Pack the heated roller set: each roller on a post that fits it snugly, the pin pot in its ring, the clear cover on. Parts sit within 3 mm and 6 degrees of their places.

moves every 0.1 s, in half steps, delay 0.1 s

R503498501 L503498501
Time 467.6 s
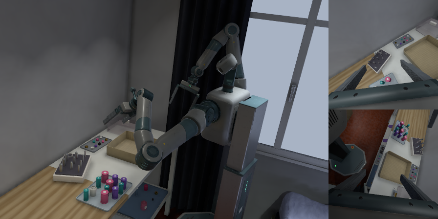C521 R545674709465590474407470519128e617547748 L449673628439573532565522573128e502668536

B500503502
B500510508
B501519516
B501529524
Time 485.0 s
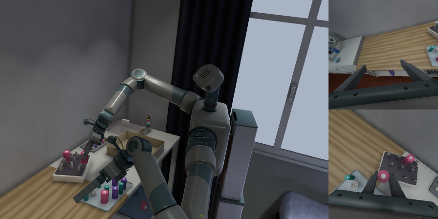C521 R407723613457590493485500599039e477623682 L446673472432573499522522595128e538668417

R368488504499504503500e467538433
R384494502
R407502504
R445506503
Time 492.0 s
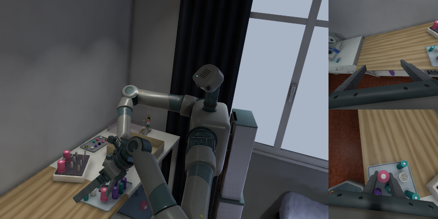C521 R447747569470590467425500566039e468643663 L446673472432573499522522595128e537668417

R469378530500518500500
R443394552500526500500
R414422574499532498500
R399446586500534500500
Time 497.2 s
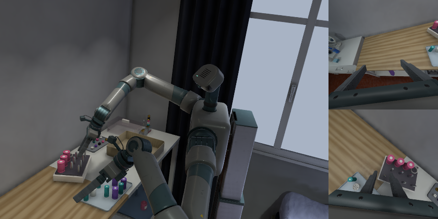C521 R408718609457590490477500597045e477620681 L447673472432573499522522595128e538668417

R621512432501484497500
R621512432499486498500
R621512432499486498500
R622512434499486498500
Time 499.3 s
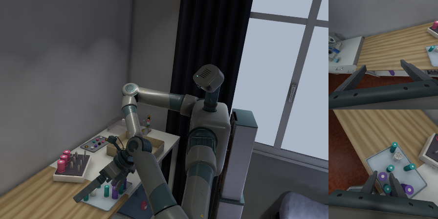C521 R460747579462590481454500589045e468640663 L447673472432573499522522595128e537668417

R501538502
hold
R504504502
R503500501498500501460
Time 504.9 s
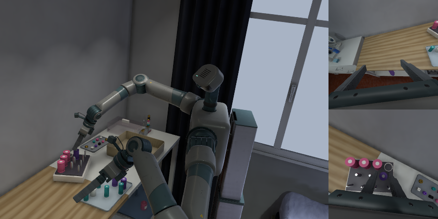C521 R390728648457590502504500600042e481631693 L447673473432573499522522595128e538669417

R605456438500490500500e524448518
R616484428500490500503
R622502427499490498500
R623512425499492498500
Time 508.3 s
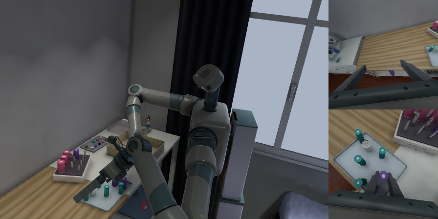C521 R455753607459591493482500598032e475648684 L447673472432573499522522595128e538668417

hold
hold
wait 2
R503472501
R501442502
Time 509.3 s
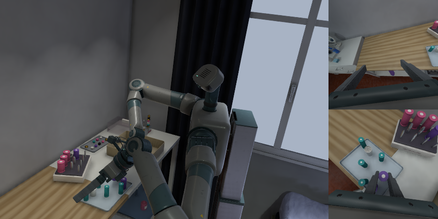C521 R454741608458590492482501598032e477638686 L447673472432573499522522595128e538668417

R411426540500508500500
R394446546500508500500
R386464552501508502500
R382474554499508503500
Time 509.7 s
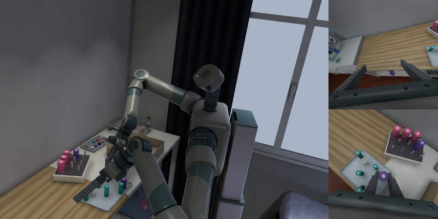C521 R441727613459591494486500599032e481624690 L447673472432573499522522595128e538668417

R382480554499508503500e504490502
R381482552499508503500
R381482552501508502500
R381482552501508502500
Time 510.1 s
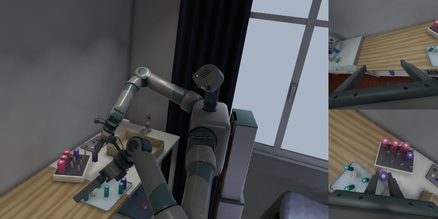C521 R421723622458591496490500600032e482622692 L447673473432573499522522595128e538668417

R381484552501508502500
R384488553499508503500
R399494547499508503500e480524473
R420502539
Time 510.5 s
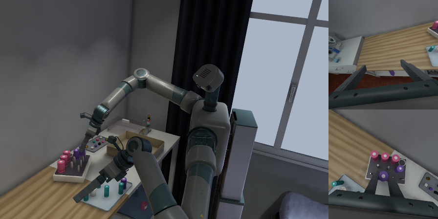C521 R400721630458591498495500600032e480624689 L447673472432573499522522595128e538668417

R451504523
hold
hold
hold
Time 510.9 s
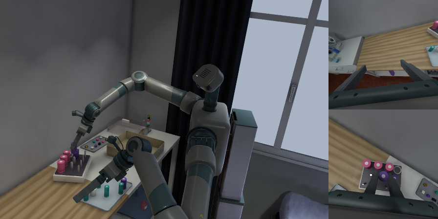C521 R389722635458591499497500600032e478627686 L446673472432573499522522595128e538668417

hold
hold
hold
R503524501499502498500
R503548501
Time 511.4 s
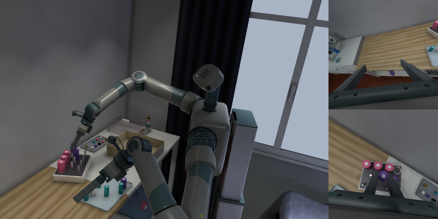C521 R389722635457590499497500600032e478627686 L446673472432573499522522595128e538668417

R504570499
R503574501
R504572502
R503566501e489546488
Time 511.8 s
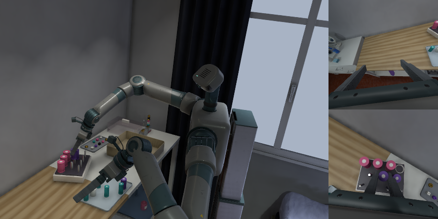C521 R389733635458591499498500600032e477633685 L446673473432573499522522595128e538668417

R503548501e491530487
R503526501498500501510
R501508502
hold
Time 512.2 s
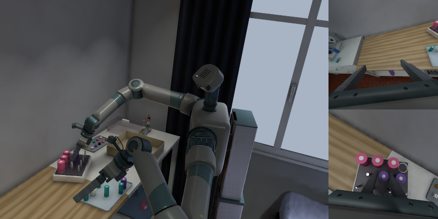C521 R389741635458591499498501600042e475639684 L446673472432573499522522595128e538668417

R502500503500500500500
R504498502
hold
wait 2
R501470502
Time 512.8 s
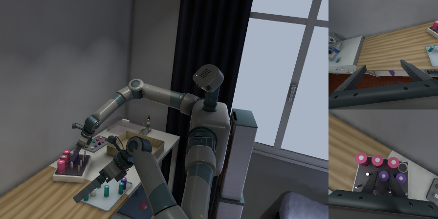C521 R389741635458591499498501600042e475639684 L446673472432573499522522595128e538668417

R503440501500498500500
R504402499500490500500
R516386494500482500500e521436524
R544392483500476500500e528430532
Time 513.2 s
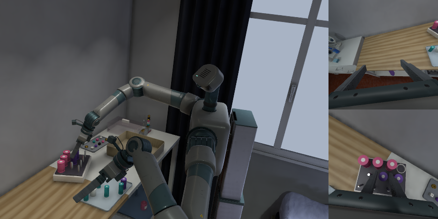C521 R389734635458591498497501600042e477635686 L446673472432573499522522595128e538668417

R577414468500474500500e533432536
R606446456500472500500
R621474451500472500500
R627496449501472497500
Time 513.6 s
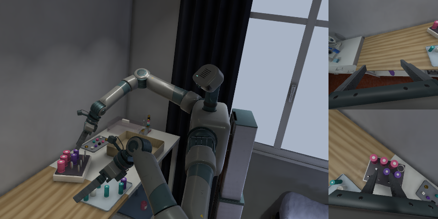C521 R400718630458590492482500598042e482623692 L447673472432573499522522595128e538668417

R629508448501472497503e518488524
R629512445501472497500e514490517
R630514447499472498500e511496512
R632514446499472498500
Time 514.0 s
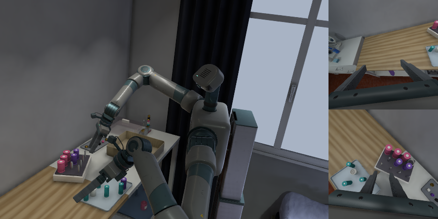C521 R421718621460591486466499594045e486619697 L447673472432573499522522595128e538668417

R632514449499472498500
R630514447499472498500
R630518447499472498500
R627528449499472498500
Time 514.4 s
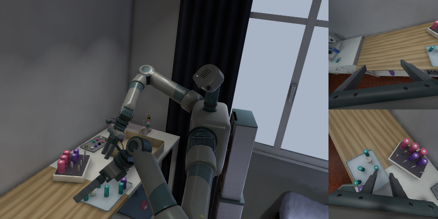C521 R442720612463591480451500587045e487620699 L447673472432573499522522595128e538668417

R621540451500472500500
R602566459500472500500
R580588469502472499500
R550592481501478497500
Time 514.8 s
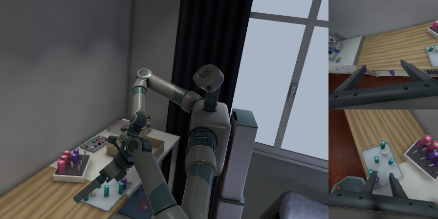C521 R462727604466591474438499578045e484627697 L447673472432573499522522595128e538668417

R526580492499486498500
R511550498
hold
hold
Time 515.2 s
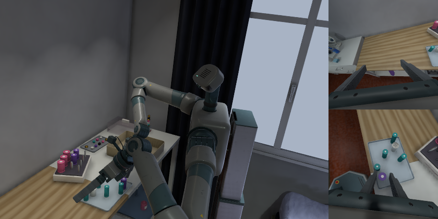C521 R469741601470591471430500572045e481639695 L446673472432573499522522595128e537668417

R501500502
hold
hold
R501522502500498500500
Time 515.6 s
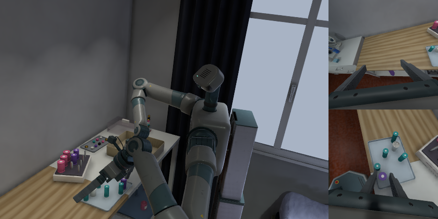C521 R469742601470591471430500572045e481640695 L447673472432573499522522595128e538668417

R502544499
R502562499
R502558499
R502540503
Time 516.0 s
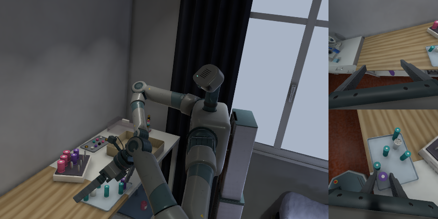C521 R468749601471591471429500571045e481645694 L447673472432573499522522595128e538668417

R504520502
hold
R501500502500500500460
R501498502500500500460
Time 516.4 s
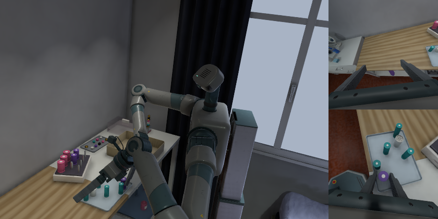C521 R468753601470591471429500571045e481650694 L447673472432573499522522595128e538668417

R501498502500500500460
R503498501500500500490
R503498501500500500490
R503498501500500500490
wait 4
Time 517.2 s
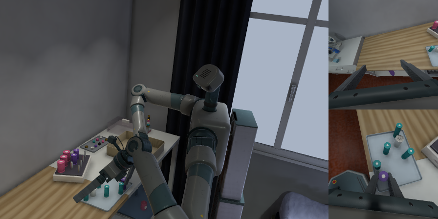C521 R468753601471591471429500571032e480650694 L447673472432573499522522595128e538668417

R501468502
R499434503
R493398504501504502500
R481382508500508500500
R449388514500518500500
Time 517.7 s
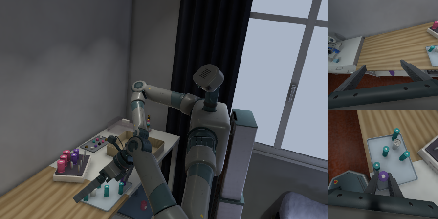C521 R468745601470591471430500571032e481642695 L446673473432573499522522595128e538668417

R415406523500526500500
R386436530500532500500
R371456533500534500500
R365470535501534502500
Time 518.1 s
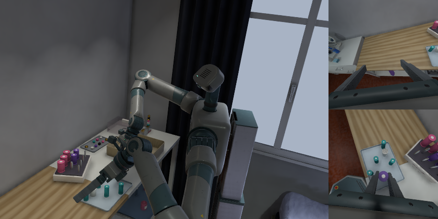C521 R456728604467591475440500580032e483626695 L447673472432573499522522595128e538668417

R363476536501534502500
R362480538499536503500
R362482538499536503500
R362482538499536503500
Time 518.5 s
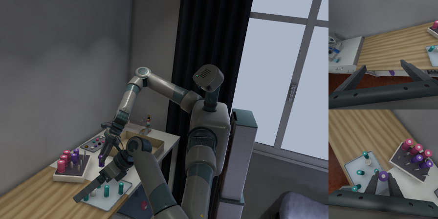C521 R432724610463591483457500590032e483622692 L446673472432573499522522595128e538668417

R362484538501534502500
R362484538501534502500
R367486538501534502500e469520446
R383494534499528503500e470524448
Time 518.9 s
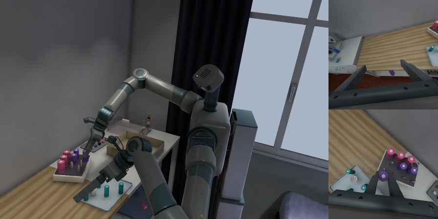C521 R408722616460591491476500597032e479623686 L447673472432573499522522595128e538668417

R406504529499520503500
R442506517502512503500
hold
R495500503501502502500
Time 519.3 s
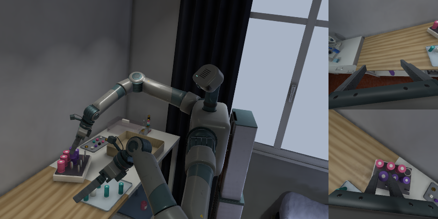C521 R391722621459591496490500599032e475627679 L446673472432573499522522595128e538668417

hold
hold
hold
R502524503
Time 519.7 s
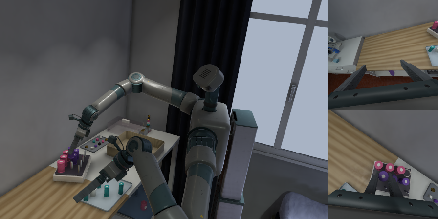C521 R390722621458591497491499600032e474628678 L447673472432573499522522595128e538668417

R504550502
R504572502
R503576501498500501500
R503574501e489550488
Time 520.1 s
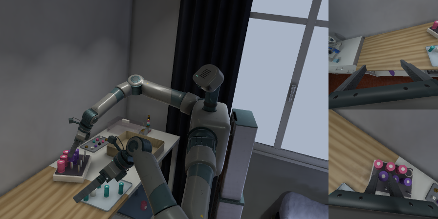C521 R390728621459591497491499600032e474632677 L447673472432573499522522595128e538668417

R503566501e492544488
R503544501e492532488
R503526501500498500511e495518489
Re497508492
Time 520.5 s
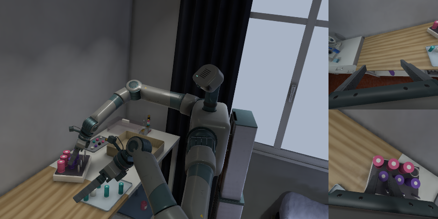C521 R390740621459591496491500600032e472639676 L447673472432573499522522595128e538668417

hold
hold
hold
hold
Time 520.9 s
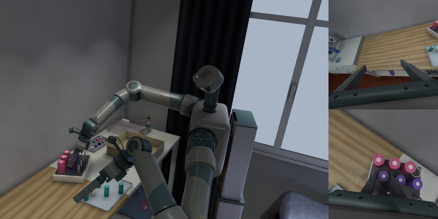C521 R390742621459591496490500599043e472640676 L447673472432573499522522595128e537668417

R504470502
R503440501
R503404498500496500500
R511388491500492500500e513438513
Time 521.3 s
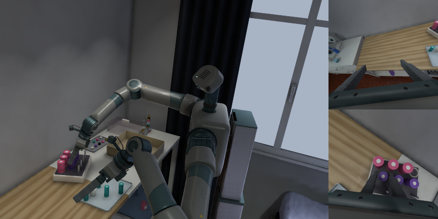C521 R390736621459591496490500599043e473637676 L446673472432573499522522595128e537668417

R527392465498488501500e512432504
R545414437498486501500
R563450410498484501500
R570478396501484502500
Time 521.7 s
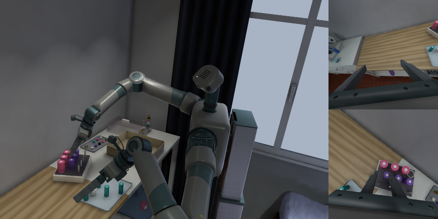C521 R394719614458591492483500599043e475626678 L447673473432573499522522595128e537668417

R576500390501484502500e486484449
R575510388500484500497e483492442
R576516390498484501500e482498440
R576520390498484501500e481504436
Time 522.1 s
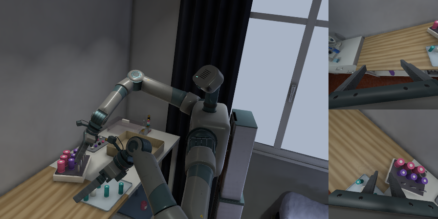C521 R406719595458590489474500597040e473622671 L447673472432573499522522595128e537668417

R575530393498484501500
R571546398498484501500
R559570415498484501500
R546590436498486501500
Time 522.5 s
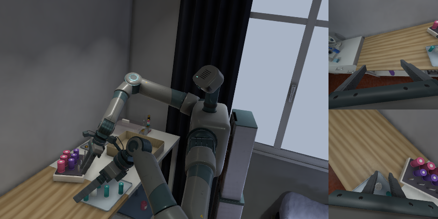C521 R418725577459590485465500594040e470623660 L447673472432573499522522595128e537668417

R529592464498488501500
R516580485
R508550497
hold
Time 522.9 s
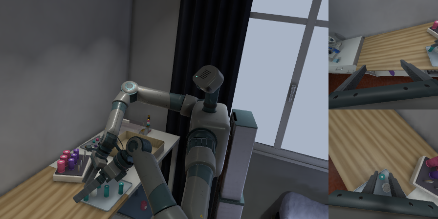C521 R423740571460590482459500591040e467635654 L446673472432573499522522595128e537668417

hold
hold
hold
hold
R500522500501498502500
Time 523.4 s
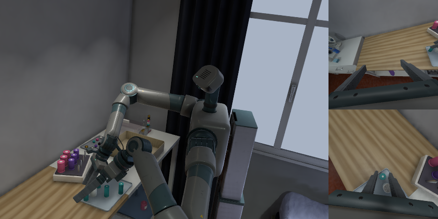C521 R423742570459590482459500591040e467637654 L447673472432573499522522595128e537668417

R500544500
R502560499
R501556502
R501540502
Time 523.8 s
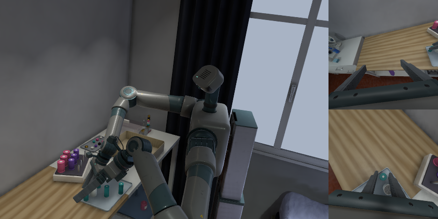C521 R423749570459589482458500591040e466642652 L447673472432573499522522595128e537668417

hold
R503504501
R504498502500500500461
hold
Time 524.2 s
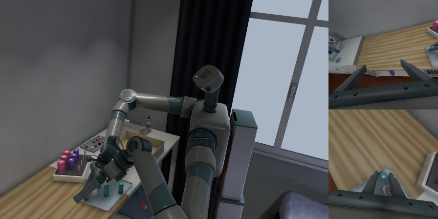C521 R423753570459589482458499591039e466646652 L447673472432573499522522595128e537668417

hold
hold
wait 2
R503470501
R501438502
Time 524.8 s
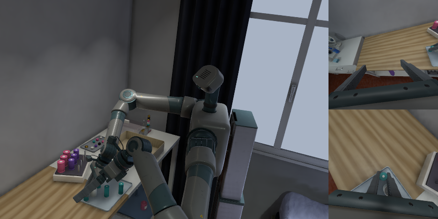C521 R423753570459590482458499591025e466646652 L447673472432573499522522595128e537668417

R499404510500504500500e506426508
R495388525500508500500e510414519
R489394555500514500500e517416539
R480410585500518500500
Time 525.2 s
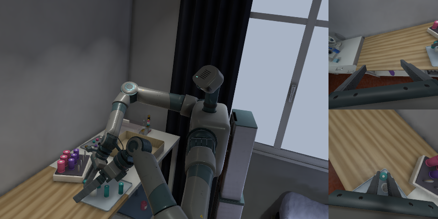C521 R422738572458589483461499592025e467636654 L447673472432573499522522595128e537668417

R474436613500522500500
R470456625500522500500
R469472634500524500500
R467478635500524500500
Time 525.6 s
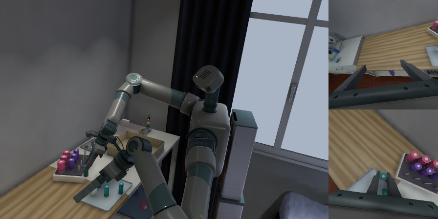C521 R417727591457589488472500596025e471626667 L447673473432573499522522595128e537668417

R469482634500524500500e531486576
R469482634500524500500
R469482634500522500500
R467482635502522499500
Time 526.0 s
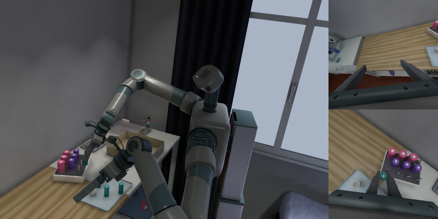C521 R411724613456589494486500599025e477623681 L447673472432573499522522595128e537668417

R468482636502522499500
R468482636501524502500
R470484635501524502500e537520567
R469488631501522502500e533528560
